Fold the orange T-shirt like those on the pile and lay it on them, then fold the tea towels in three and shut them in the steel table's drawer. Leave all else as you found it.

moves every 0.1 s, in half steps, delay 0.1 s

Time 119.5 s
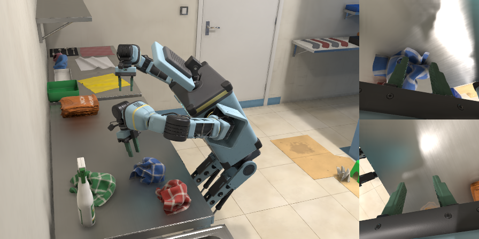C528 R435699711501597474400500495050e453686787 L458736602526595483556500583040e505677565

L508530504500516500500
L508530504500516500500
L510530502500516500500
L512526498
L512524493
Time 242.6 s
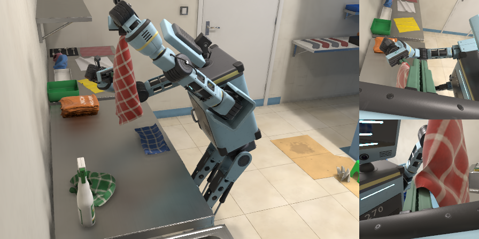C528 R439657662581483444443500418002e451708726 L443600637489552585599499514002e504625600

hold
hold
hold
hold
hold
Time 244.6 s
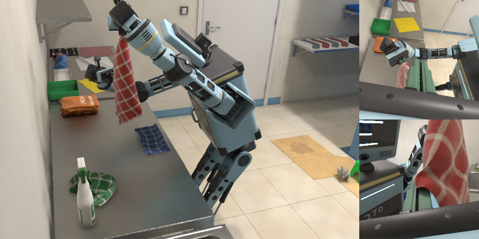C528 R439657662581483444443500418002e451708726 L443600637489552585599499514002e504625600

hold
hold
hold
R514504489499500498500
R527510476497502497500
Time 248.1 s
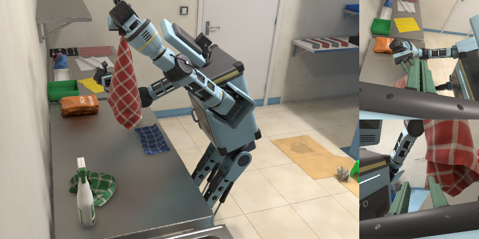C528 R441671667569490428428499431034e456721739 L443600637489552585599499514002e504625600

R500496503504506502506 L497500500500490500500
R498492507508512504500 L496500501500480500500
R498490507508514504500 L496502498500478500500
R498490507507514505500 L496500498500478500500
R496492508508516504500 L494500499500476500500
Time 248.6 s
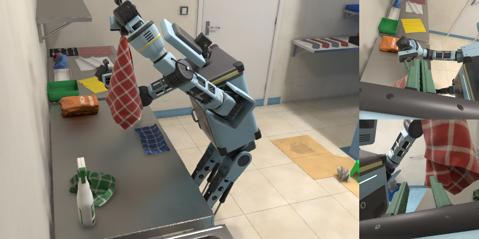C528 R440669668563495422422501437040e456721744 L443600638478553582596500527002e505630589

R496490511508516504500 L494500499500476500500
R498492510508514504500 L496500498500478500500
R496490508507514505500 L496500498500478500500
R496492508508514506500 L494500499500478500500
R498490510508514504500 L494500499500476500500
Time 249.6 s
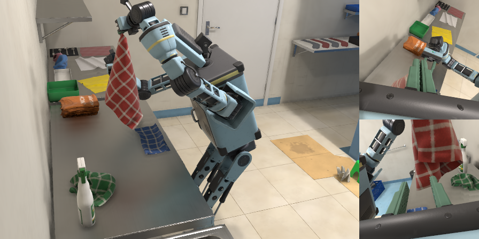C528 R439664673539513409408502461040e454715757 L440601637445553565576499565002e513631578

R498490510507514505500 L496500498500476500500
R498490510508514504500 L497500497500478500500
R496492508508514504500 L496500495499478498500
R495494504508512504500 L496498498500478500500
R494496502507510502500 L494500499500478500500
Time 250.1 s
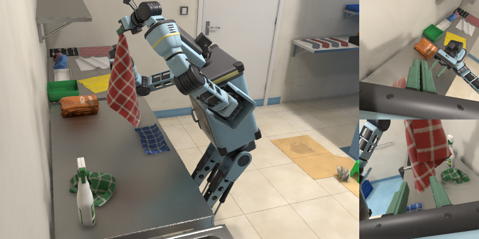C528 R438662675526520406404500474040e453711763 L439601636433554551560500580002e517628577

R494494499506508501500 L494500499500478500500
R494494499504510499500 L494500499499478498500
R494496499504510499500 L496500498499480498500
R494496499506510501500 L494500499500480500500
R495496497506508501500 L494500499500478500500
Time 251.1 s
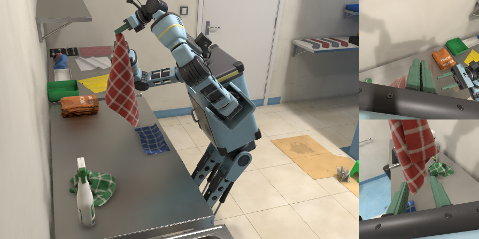C528 R435659675509530405400501491040e451705766 L436601635419555520524500597002e520620583

R494496499504510499500 L497500500500478500500e491496518
R494494499506510501500 L497500500500478500500
R494494499506510501500 L494500499500478500500e487496521
R494496499506508501500 L496498498500480500500e484498521
R494496499506508501500 L496502498500480497500
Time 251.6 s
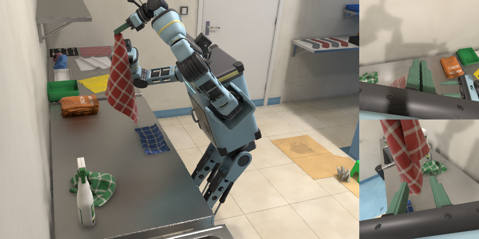C528 R433658674500535406400502501040e450701767 L435600635417555504504500600002e517619588

R494496499506510501500 L497502497499478498500
R496494498506510501500 L499498498500478500500
R494494499504510502500 L500500500500480500500
R494496499503510500500 L497498500500480500500
R494496499504510499500 L496500498499478498500
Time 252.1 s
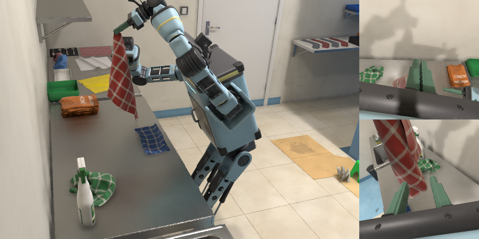C528 R432656674491539408400501510040e449697767 L435601635418556488485500599002e517616594

R494496499506510501500 L497500500499478498500
R496496501506508501500 L500500500500480500500
R498496501 L500500500500488500500
L500500497
R499500498500502500500
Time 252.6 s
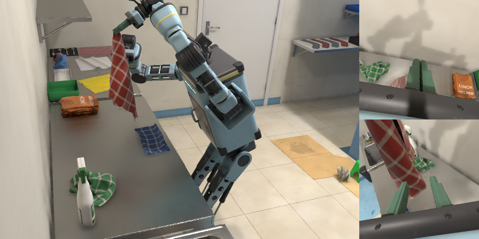C528 R431655674486542410401500516040e449694767 L434601635422557475469500595002e517614600

hold
hold
hold
hold
hold
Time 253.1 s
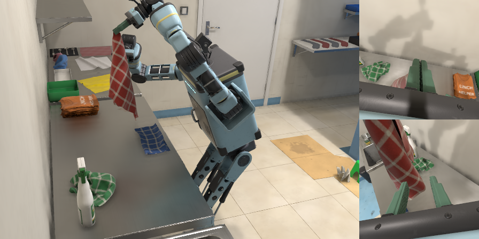C528 R431655674485542410401500517040e449694767 L434601635422557475470500595002e517614600

hold
hold
hold
hold
hold
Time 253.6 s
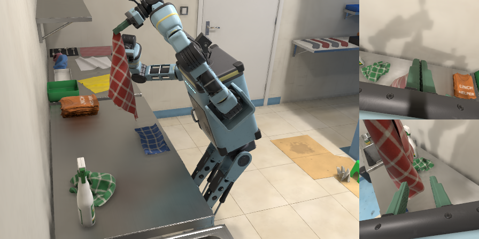C528 R431655674485542410401500517040e449694767 L434601635422557475470500595002e517614600

hold
hold
hold
hold
hold
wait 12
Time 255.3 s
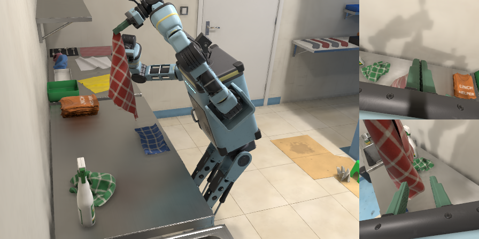C528 R431655674485542410401500517040e449694767 L434601635422557475470500595002e517614600

hold
hold
hold
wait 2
R500508490497500500490
R498516481493500501500
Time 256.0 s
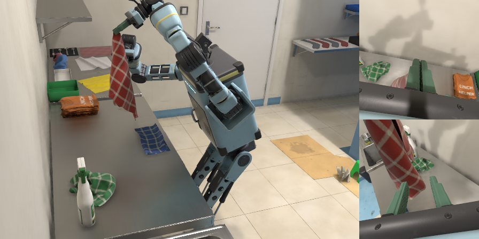C528 R431656673485541410401501517039e449695767 L434601635422557475470500595002e517614600

R497520477491500502500
R498518478491502502500
R498518478491502502500
R498518478491502502500
R498518478491502502500
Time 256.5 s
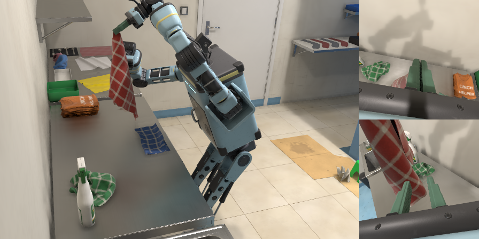C528 R430661667483534407402500518030e450702765 L434601635422557475470500595002e517614600

R498520478491502502500
R498518478490502503500
R498516478490502503500
R498518478490500500500
R497518477490500500500
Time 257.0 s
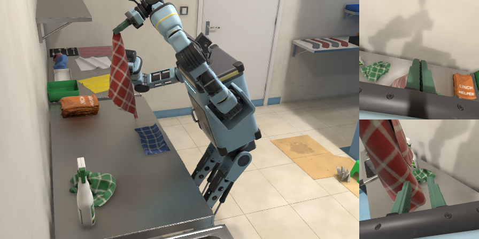C528 R429666661482525405402500519030e452710763 L434601635422557475470500595002e517614600

R497514474493502501500
R497508471496502501500
R496506470496500501500
R496508470496500501500
R496508470496500501500
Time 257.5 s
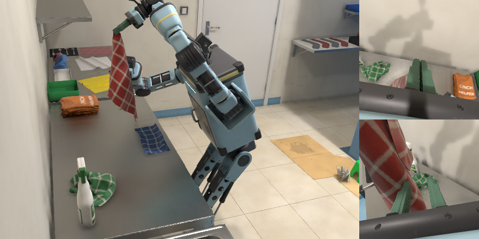C528 R428669654481520404402500519030e453714757 L434601634422557475470500595002e517614600

R497506471496500501500
R496504470
R497502468
R497500468
R496502470
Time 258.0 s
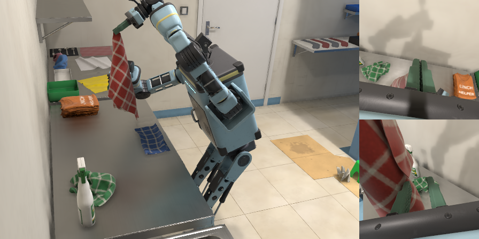C528 R427670644481518403402500519030e452714750 L434601635422557475470500595002e517614600

R498500481
hold
hold
hold
hold
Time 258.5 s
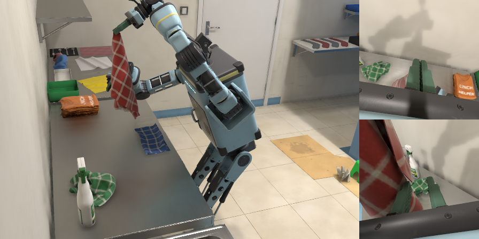C528 R427670643481518403402500520030e452714748 L434601635422557475470500595002e517614600

hold
hold
hold
hold
hold
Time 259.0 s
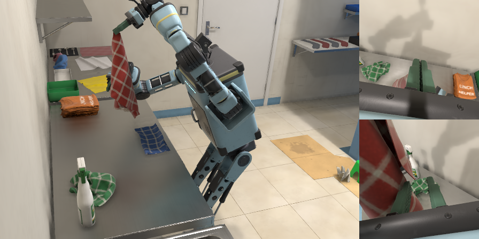C528 R427670643481518403402500520030e452714748 L434601635422557475470500595002e517614600

hold
hold
hold
hold
hold
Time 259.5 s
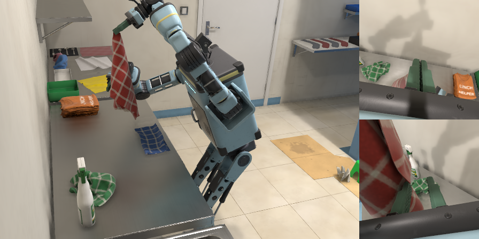C528 R427670643481518403402500520030e452714748 L434601635422557475470500595002e517614600

hold
hold
hold
hold
hold
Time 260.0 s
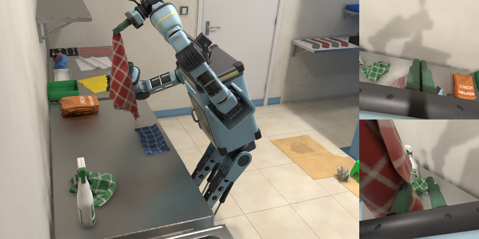C528 R427670643481518403402500520030e452714748 L434601635422557475470500595002e517614600

hold
hold
hold
hold
hold
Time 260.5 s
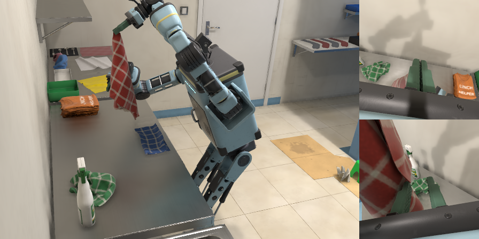C528 R427670643481518403402500520030e452714748 L434601635422557475470500595002e517614600

hold
hold
hold
hold
hold
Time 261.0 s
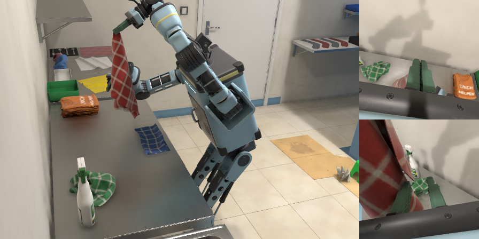C528 R427670643481518403402500519030e452714748 L434601635422557475470500595002e517614600

hold
R502494499
R500486497
R500482497
R500482497500500500496
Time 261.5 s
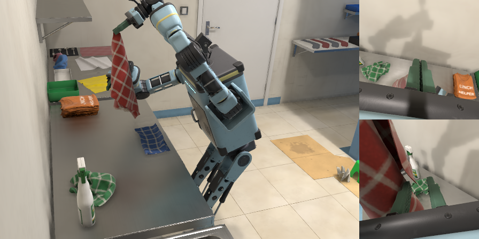C528 R427667642481518403402500519030e451712747 L434601635422557475470500595002e517614600

R500484497
R499484498
R499484498
R499484498
hold
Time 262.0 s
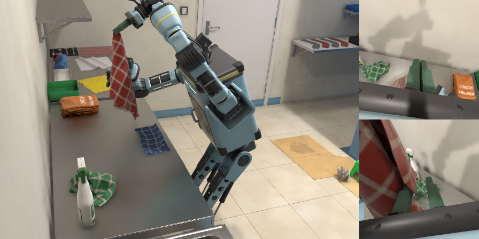C528 R427663642481518403402500520026e450709746 L434601635422557475470500595002e517614600

hold
R500500500
hold
hold
R500500500500500500474
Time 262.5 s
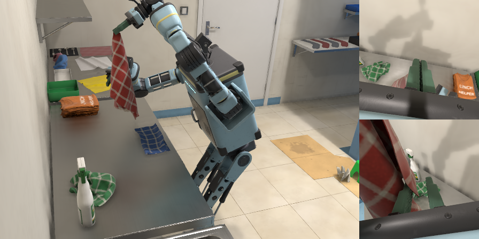C528 R427663642481518403402500520026e450709746 L434601635422557475470500595002e517614600

hold
hold
hold
hold
hold
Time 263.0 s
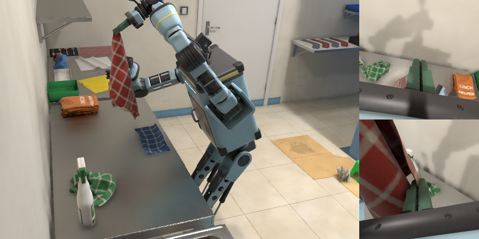C528 R427663642481518403402500520002e450709746 L434601635422557475470500595002e517614600

hold
hold
hold
hold
hold
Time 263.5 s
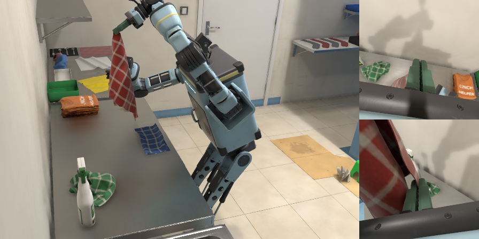C528 R427663642481518403402500520002e450709746 L434601635422557475470500595002e517614600

hold
hold
hold
hold
hold
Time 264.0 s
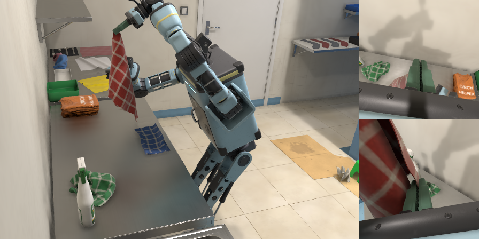C528 R427663642481518403402500520002e450709746 L434601635422557475470500595002e517614600

hold
hold
hold
hold
hold
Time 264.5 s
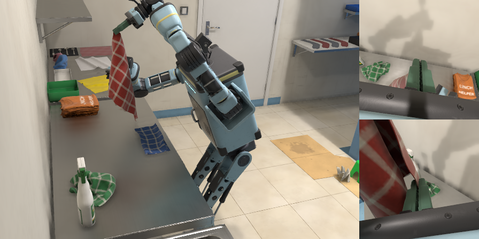C528 R427663642481518403402500520002e450709746 L434601635422557475470500595002e517614600

hold
hold
hold
hold
hold
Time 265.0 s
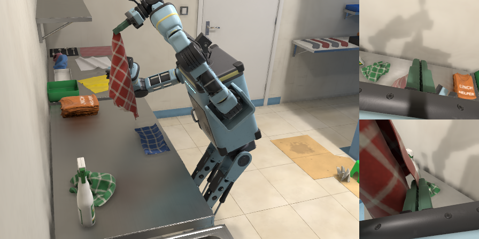C528 R427663642481518403402500520002e450709746 L434601635422557475470500595002e517614600

hold
hold
hold
hold
hold
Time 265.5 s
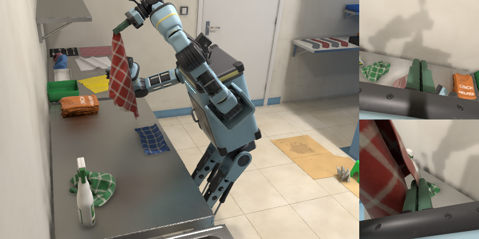C528 R427663642481518403402500520002e450709746 L434601635422557475470500595002e517614600

hold
R495496509506498501500 L497502497500510500500
R488492520513496500500 L496506495500520500500
R485490523516494497500 L495508491502522499500
R485494523516494497500 L496508493502522499500
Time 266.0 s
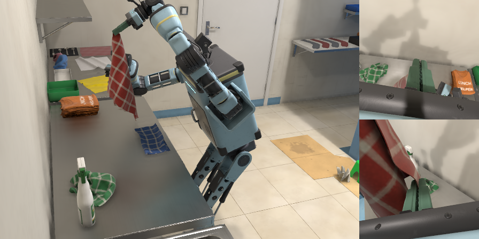C528 R425661645483525405401499517002e448704747 L433602634420557484481500598002e516616595

R486492524516494497500 L495508491500524500500
R487492526516494497500 L496508493500524500500
R485492525517494499500 L496508493500524500500
R485492523517494499500 L496508493500524500500
R486488517518494503500 L494512489496524501500
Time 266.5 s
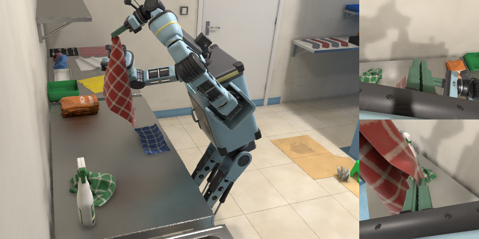C528 R421659652489539409401499511002e446695749 L432604632418557502503500600002e516621586

R485488513519494508500 L491514489491524502500
R486488511520494509500 L490516488491524502500
R486488511520496509500 L490516488491524502500
R486486511520496509500 L489516486491524502500
R483484511520496509500 L490516488491526502500
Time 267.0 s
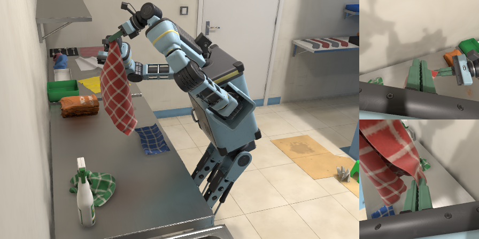C528 R417656655490555417401490506002e444683747 L430608628419556516525509596002e515628579

R483484511522494511500 L490516488490526503500
R485486513522494511500 L490516488490524503500
R486486511520496509500 L490516488491524502500
R485486513519496510500 L490516488491524502500
R483486511520496512500 L491516486490524503500
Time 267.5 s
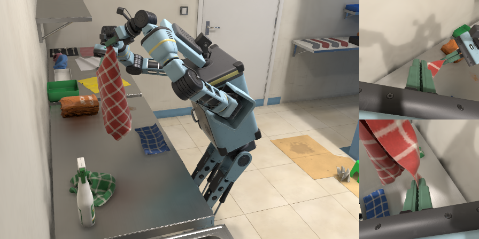C528 R412652659488569429402481498002e444670743 L427613625423556530546518587002e513634574

R483484511522496511500 L491516486490524503500
R485484513520494509500 L491516486491524502500
R483484514519496510500 L490516488491524502500
R479484506517500514500 L484516487489522506500
R477480501515502519500 L479514487489520512500
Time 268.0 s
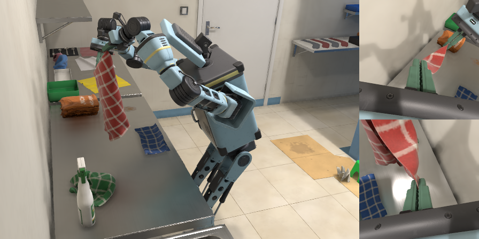C528 R407647662482579442405472491002e446659738 L424617621429557541564528572002e511639572

R477480498515502519500 L476514483490518513500
R477478498514504520500 L476514483490518513500
R476478499514504520500 L476514483490518513500
R476478499515504521500 L476514486491516515500
R476478499515504521500 L475514485491516515500
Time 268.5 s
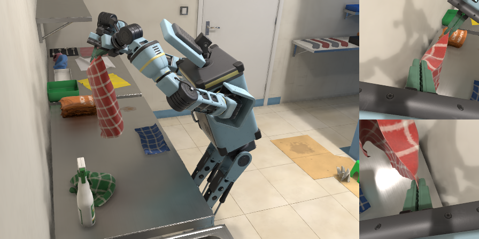C528 R400641661464582455412455488002e449650733 L417622617429552548570544556002e509645571

R477478498514504520500 L476514483490518513500
R477476498514504520500 L477514485490518513500
R476476499514504520500 L476514486491518515500
R476476499514502520500 L476514486490518516500
R476476499514502520500 L477514485489518515500
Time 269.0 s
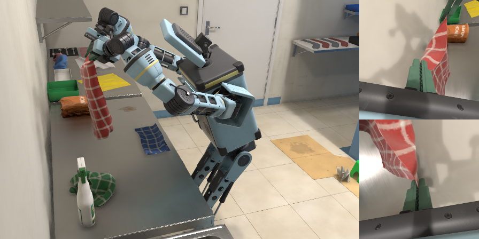C528 R395635661450580466419443484002e453642727 L411625613431547555572557541002e505650572

R477478498514504520500 L477514485490516513500
R476476499512504521500 L477514485490516513500
R477476498513504523500 L477516485490518513500
R479476499514504520500 L479514487492516512500
R486486499509502511500 L485508491495510509500
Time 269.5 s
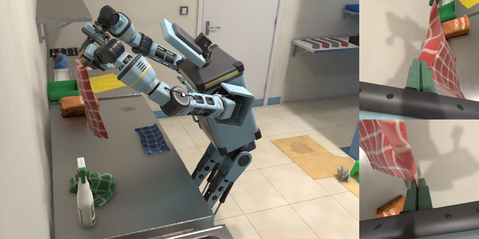C528 R388629661435573478431431479002e458637722 L405629609435545562569568524002e501652576

hold
L500500500
R501500502
hold
hold
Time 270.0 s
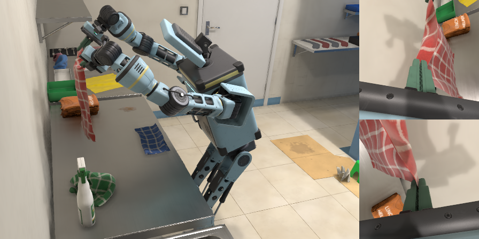C528 R388628661434572479431431478002e458637721 L404629608435544562568570522002e501652576

hold
hold
hold
hold
hold
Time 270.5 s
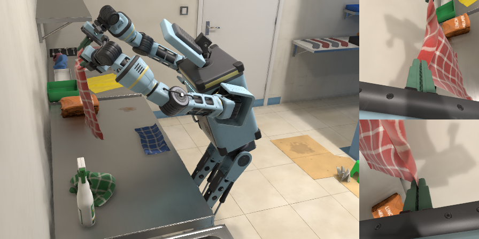C528 R388628661434572479431431478002e458637721 L404629608435544562568570522002e501652576

hold
hold
hold
hold
hold
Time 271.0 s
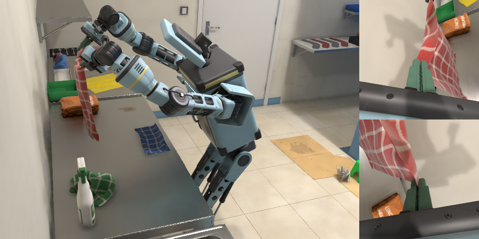C528 R388628661434572479431431478002e458637721 L404629608435544562568570522002e501652576

hold
hold
hold
hold
hold
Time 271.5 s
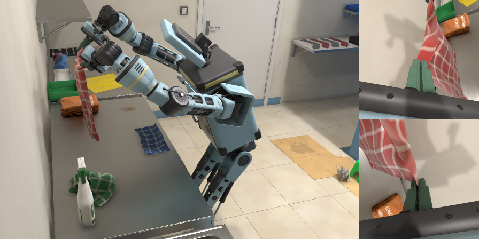C528 R388628661434572479431431478002e458637721 L404629608435544562568570522002e501652576

hold
hold
hold
hold
hold
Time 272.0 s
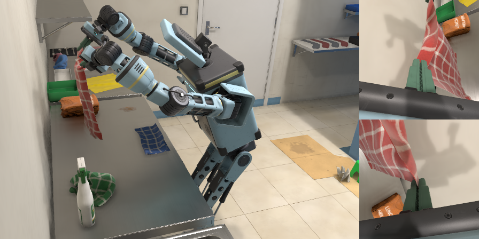C528 R388628661434572479431431478002e458637721 L404629608435544562568570522002e501652576

hold
hold
hold
hold
hold
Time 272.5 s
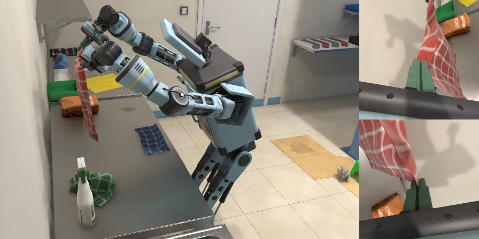C528 R388628661434572479431431478002e458637721 L404629608435544562568570522002e501652576

R499504498 L499506498499500498500
R496522498e489526496 L496520498500500497500e495516497
R493542498500500497500e481552492 L493540498e491538492
R492556499e474568490 L492556496e489558486
R499548498e475570495 L499548498e493558482
